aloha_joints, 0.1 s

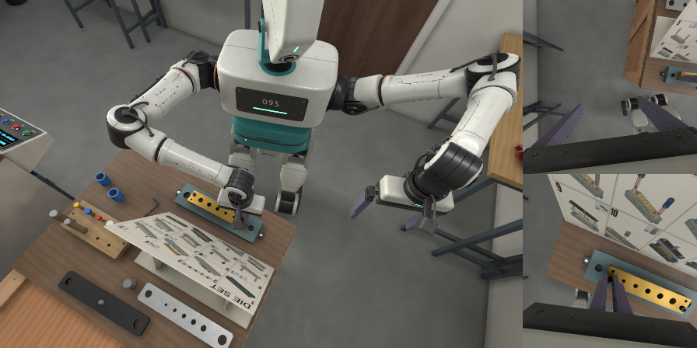R joints 102 17 -107 103 -81 74 84, 402 -29 66, 1 0 -100, -2 -100 -1, 12. L joints -21 131 37 99 -51 92 -150, 407 330 298, 0 0 -100, 0 -100 0, 128. Torso joints 285. Base. Camera 678 58 910, -47 -6 -88, -19 98 4
[-0.369, 2.281, 0.644, 1.730, -0.899, 1.609, -2.610, 1.00, 1.789, 0.305, -1.865, 1.805, -1.420, 1.299, 1.473, 0.09, 0.285, 0.000, 0.000, 0.000]

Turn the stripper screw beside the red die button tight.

[-0.369, 2.281, 0.644, 1.730, -0.898, 1.609, -2.610, 1.00, 1.820, 0.292, -1.901, 1.798, -1.385, 1.273, 1.924, 0.00, 0.285, 0.000, 0.000, 0.000]
